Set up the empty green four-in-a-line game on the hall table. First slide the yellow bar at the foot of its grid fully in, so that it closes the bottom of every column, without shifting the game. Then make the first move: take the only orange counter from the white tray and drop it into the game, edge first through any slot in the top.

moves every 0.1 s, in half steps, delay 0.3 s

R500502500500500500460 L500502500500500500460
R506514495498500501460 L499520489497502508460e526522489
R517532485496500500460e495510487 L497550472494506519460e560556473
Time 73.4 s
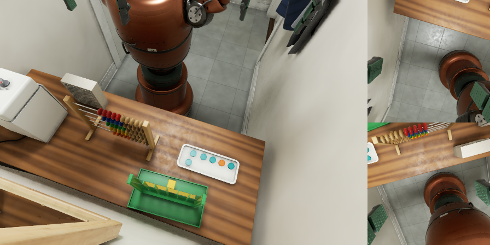C565 R450585363500600500405500531138e404551431 L563589366500600500405500531138e583566441

R533554472491498500460e494514480 L490582451491510530460e582582466
R547572460487496500460 L480606431487514536460
R556586451483496502460 L465612419483516536460
R560598446480496501460 L451610415482520534460
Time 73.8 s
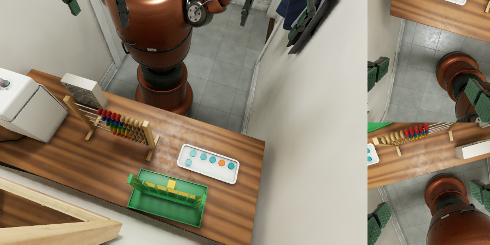C565 R452589361500600498405500531119e404552430 L563595363493600498406494534115e590572439

R565606443480496501460 L440602414481520528460
R570612439478496500460e519528463 L432596413480522522460
R573616437478496500460 L430586417481520515460
R573616437478496500460 L428578422480520510460
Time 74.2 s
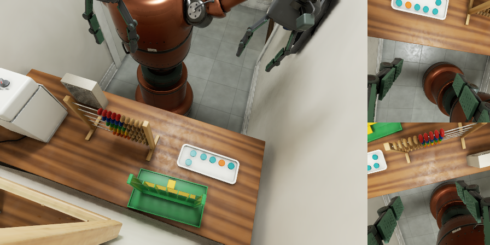C565 R461602353499599489404502529083e406555426 L557611350474596491412480543079e600584433

R573616437478496500460 L430572430483520507460
R573616437478496500460 L435574437485520506460
R575618436478496500460e557538466 L446580445488520506460
R575616436476494501463 L459588451489522508467
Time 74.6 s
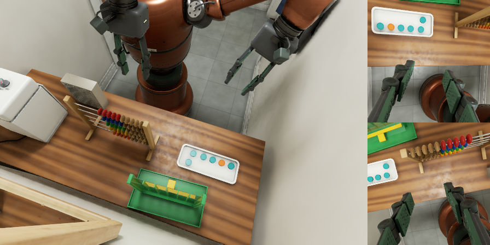C565 R472620343498598478404504527046e411561419 L546624337466593486419479555042e602591425

R570610439477494503500 L473596462489520510500
R564602444479496502500 L490600472491520514500
R548578457 L500582482493514513500
R529548474490498498500 L504554491
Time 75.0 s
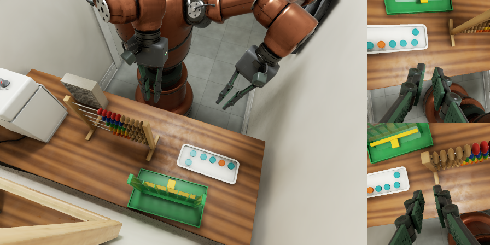C565 R483638333497594467403506524010e420567414 L538637329461591485427479565006e603596418

hold
hold
hold
hold
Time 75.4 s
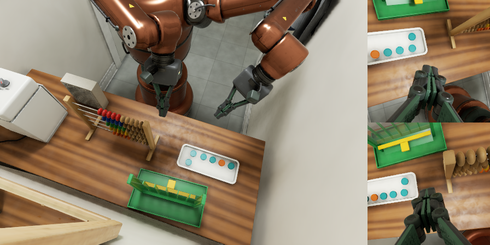C565 R489647328497592461403507522000e426572410 L539647327455588485432477570000e603595419

L500502500
R498502501
hold
L498502501
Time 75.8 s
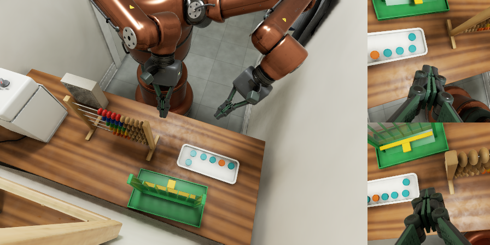C565 R489648328498592461403507522000e426572410 L539648327455588485432477570000e603595419

R498502501
hold
hold
R498504501 L498504501
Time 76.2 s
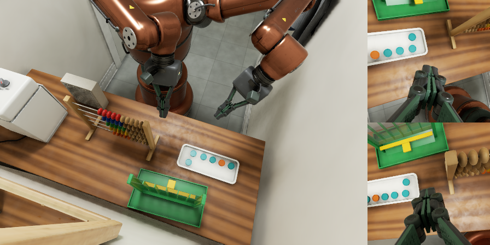C565 R489648328498592461403507522000e426572410 L539648327455588484432477570000e603595419

R498516501e483528480 L497516499e496508497
R497536499e466562457 L497534499e494520497
R499556498e452594439 L496554497502500499500e490530498
R497568495e452608435 L498566496e488536499
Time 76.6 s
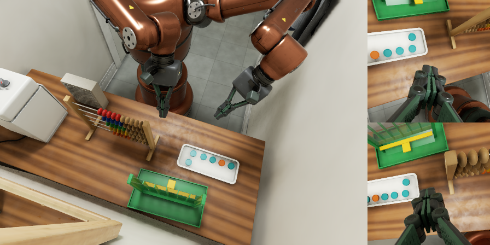C565 R489648328498592460403507522000e425573410 L538648327455588484432477570000e603595419

R499566498e457610439 L500566500e488538502
R499552503e465602446 L500554504e489540508
R500532504e472584456 L501534506498502501500e492534511
R500514504e483556471 L500516504
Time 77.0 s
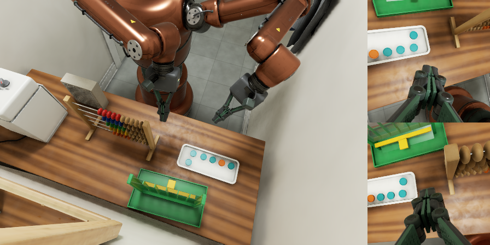C565 R489658327498592461403507522000e418588400 L538657326455588485432477569000e602600419

Re492530484
hold
L499502503
hold
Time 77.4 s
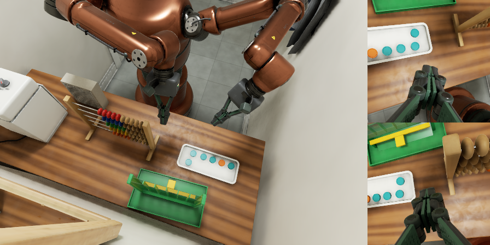C565 R489661328498592460403507522000e414598395 L538661327455588485432477570000e600604420

hold
R499506498498500501500 L496504497498500501500
R501528488491498505500 L485522481494500501500
R504554473483496507500 L473546460488502504500
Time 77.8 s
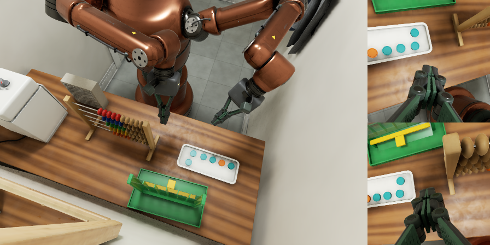C565 R489661328498592461403507522000e414599395 L538661327455588485433477570000e601604420

R512576453474494511500 L460566435484506508500
R520586435470492511500 L450576418482508514500
R527582423465492511500 L444576405481508515500
R533578415464492510500 L443574399481508515500
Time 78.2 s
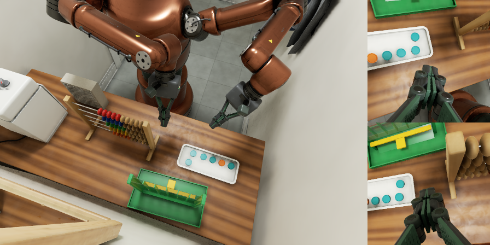C565 R490667324496589454402506520000e416601394 L535666322453586481434479572000e601607417

R534574414464492510500 L441572395481506515500
R535570412466492509500 L440572394480506513500
R534570417466490509500 L440574394480504508500
R531570421468490508500 L444578396478504505500
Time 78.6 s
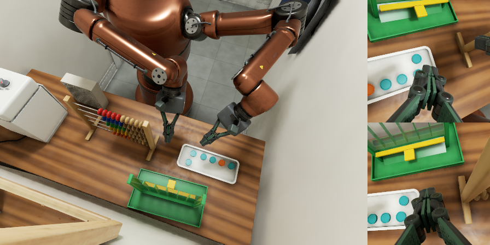C565 R494679312493579439401503516000e425607392 L527677307446581476439481577000e602618403

R525572431469490505500 L445580403477502499500
R520572442472492503500 L449580411475500495500
R512566458477492503500 L458572427476498492500
R508554471483494502500 L467558445479498490500e481544463
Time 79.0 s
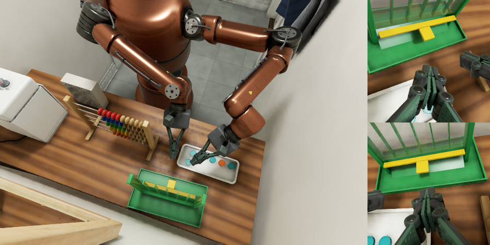C565 R499690299492568427401501511000e434617391 L518689291442576470442487580000e599634390

R504536487489496501500 L478538466
L488520481491498496500
L495508494
hold
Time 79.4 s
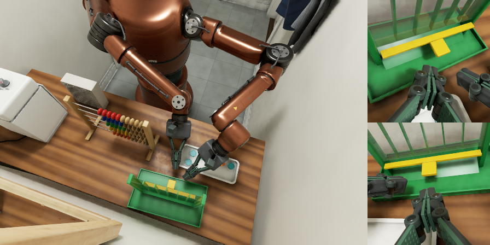C565 R501699294494560420400500507000e439624391 L512699281445575462441498581000e596643382

hold
hold
R495506491 L489520492
R493508483 L477540482
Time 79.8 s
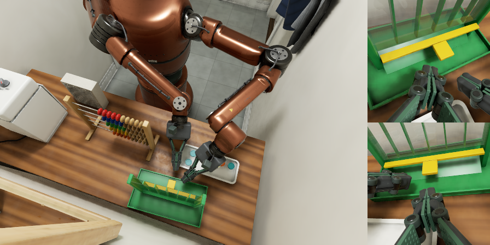C565 R501700294494559419400500507000e439624391 L512700281446574460441500581000e596643382

R492514472 L468554478
R492518468 L467558476
R492514472 L477548485
R492508477 L487540493
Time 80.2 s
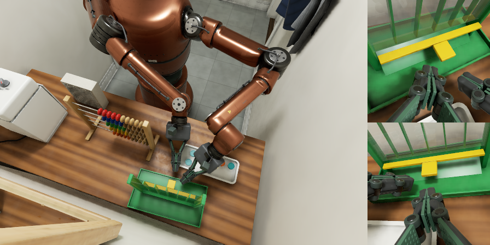C565 R500701291494559419400500507000e439626390 L509704279446574460441500581000e594647379

R493504481 L496536502
R494502480 L499534507
R494502480 L502532512
R495504478 L502536517
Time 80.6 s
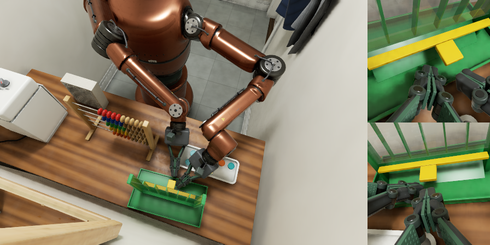C565 R499703287494559419400500507000e439630389 L506711277446574460441500580000e592651377

R494504476 L504536521
R495502478
R494500480 L502536521
hold
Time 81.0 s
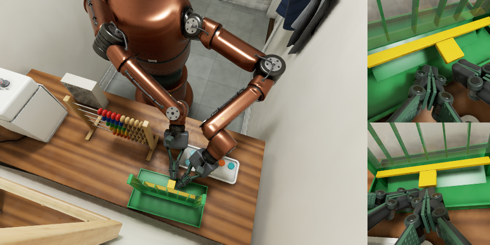C565 R498703284494559420400500507000e440633389 L507711277445572457440502580000e593651378

hold
hold
hold
R497500490
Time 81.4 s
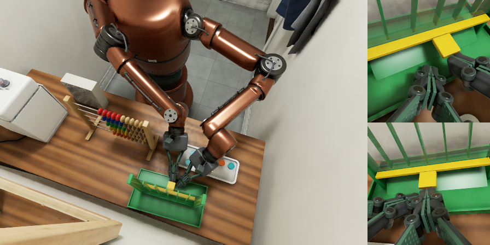C565 R498703283494559420400500507000e440634389 L507711277445572457440502580000e594651379

R497500486
R495500482
R494500480
R494500480
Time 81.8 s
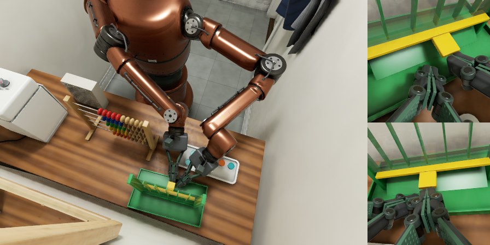C565 R498703282494559420400500507000e440634389 L507711277445572457440502580000e594651379

R495500482
R496500484
R496500484
hold
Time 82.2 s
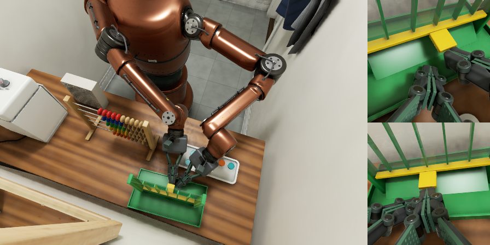C565 R497703280494559420400500507000e440636389 L507711277445572457440502580000e594651379

hold
hold
hold
R498502501 L501514506
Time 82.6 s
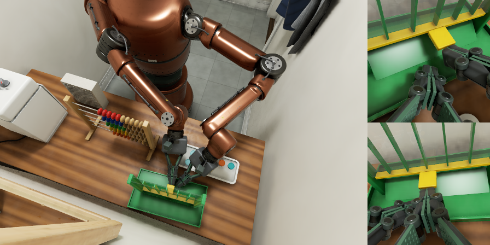C565 R497703280494559420400500507000e441637389 L507711277445572457440502580000e594651379

R500502513 L500492500
R507498530 L508468503
R512492548 L522444507504500495500
R516484561 L548424511509492491500
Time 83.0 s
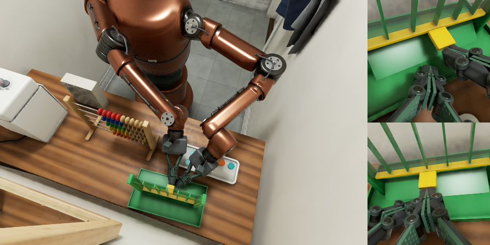C565 R497703280494559419400500507000e440636389 L507711277445573459440501580000e593651378

R512480570 L574426516516482483532
R505480574500500500500 L594440516522474477500
R499480575 L604458518526468473500e505448513
R490476575498500501500 L607476523527466470500
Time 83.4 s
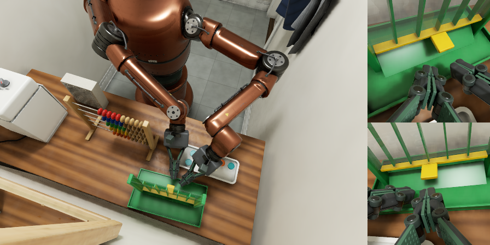C565 R499701288495559419400500507000e439628389 L513701279450577460438500578000e595645380

R484474574 L603492530527466470500
R477474573 L599508534528466472500
R475474569 L593522535529464474500
R471472569 L585526537530464475500
